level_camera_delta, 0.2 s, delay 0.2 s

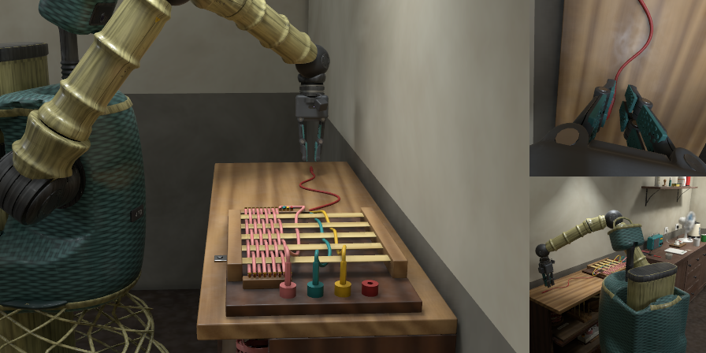R 117 376 1644, -1 99 -13, -100 0 3, 19. Base. Camera 432, 0 26 97, 100 0 0

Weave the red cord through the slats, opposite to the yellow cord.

R503534488492500500500 B500500500
